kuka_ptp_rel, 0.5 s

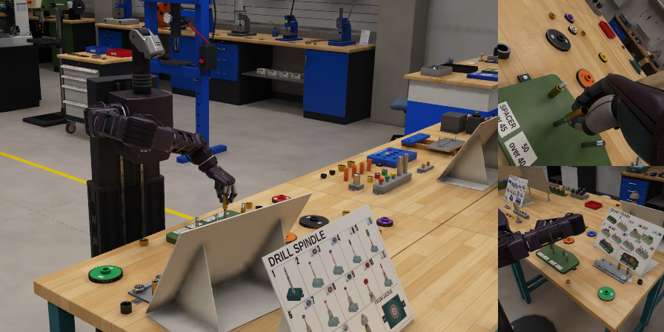R joints 97 6 -110 124 -135 68 -86, 359 132 963, 0 0 -100, 78 62 0, 9, tips 13 29 104, 20 50 105, 5 50 105, -9 36 47, -18 35 43. Torso joints 691. Base. Camera 2007 -935 1671, -78 55 -29, 57 82 2

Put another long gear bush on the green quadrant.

PTP_REL {A1 -1.79, A2 -0.32, A3 -1.40, A4 -0.71, A5 -2.36, A6 -0.16, A7 0.50}
GRIP(0.0)
